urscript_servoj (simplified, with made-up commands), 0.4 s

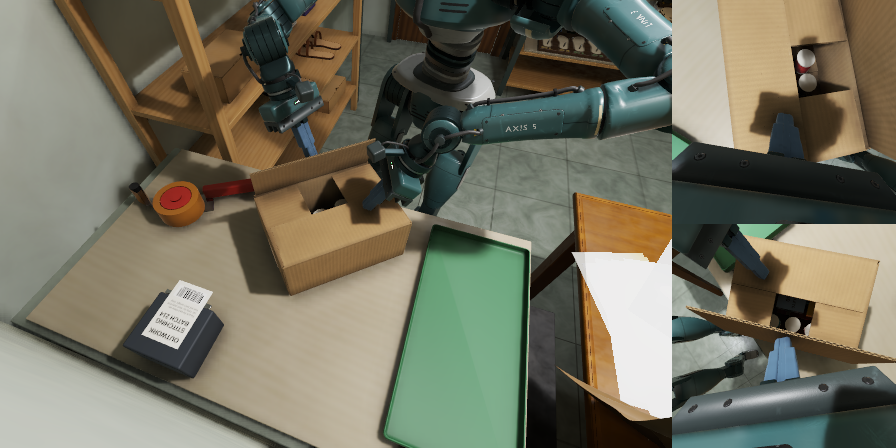R joints 62 15 -56 84 73 -91 -34, 497 10 219, -1 40 -92, 100 3 0, 0. L joints 88 53 -110 114 66 -42 26, 472 152 152, 36 -35 -86, -70 -72 0, 0. Torso joints 471. Base. Camera 833 405 682, -42 -41 -81, -69 73 -1
right: servoj([1.0895, 0.2693, -0.9798, 1.4720, 1.2700, -1.5913, -0.5906])
right: rq_move(255)
left: servoj([1.5410, 0.9337, -1.9266, 1.9907, 1.1542, -0.7376, 0.4531])
left: rq_move(255)
set_torso([0.471])
set_base([0.000, 0.000, 0.0000])

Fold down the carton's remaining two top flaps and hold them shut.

right: servoj([1.0855, 0.1540, -1.0297, 1.3241, 1.1803, -1.5092, -0.5463])
right: rq_move(254)
left: servoj([1.5350, 0.9298, -1.9313, 1.9818, 1.1558, -0.7351, 0.4488])
set_base([0.000, 0.000, 0.0005])
